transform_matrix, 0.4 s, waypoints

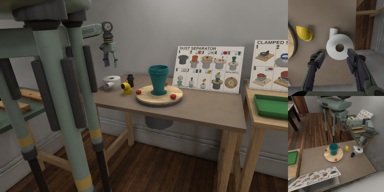R 688 -202 174, 0 -1 -100, 59 80 -1, 65. Base. Camera -527 -283 437, 91 -10 -40, -13 -99 -5
matrix: -0.804 0.595 -0.001 0.688 0.595 0.804 -0.007 -0.202 -0.003 -0.007 -1.000 0.174; gripper: 0.065
base: 0.000 0.000 0.000

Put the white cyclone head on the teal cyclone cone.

matrix: -0.837 0.548 -0.002 0.724 0.548 0.837 0.000 -0.159 0.002 -0.001 -1.000 0.128; gripper: 0.061
